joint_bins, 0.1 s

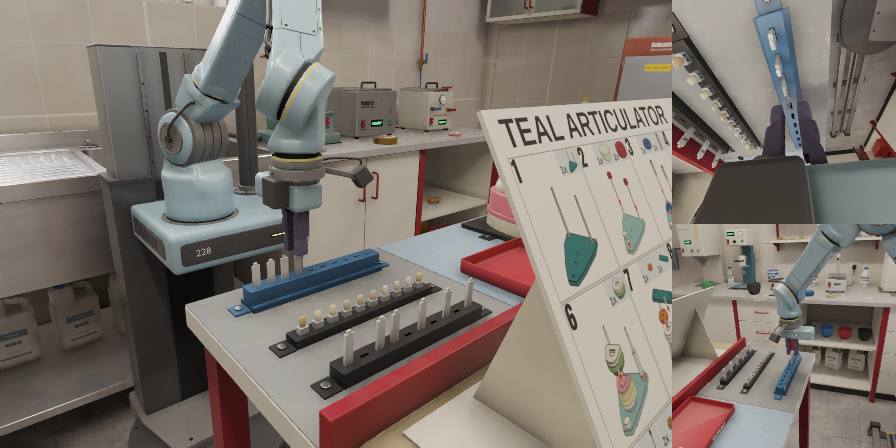R joints -21 36 -37 109 16 52 44, 535 -49 72, -1 0 -100, -100 1 1, 14. Torso joints 530. Base. Camera 997 -347 283, -75 58 -32, 61 79 1

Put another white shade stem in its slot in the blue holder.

129 133 129 117 125 136 130 50 128 128 128 128
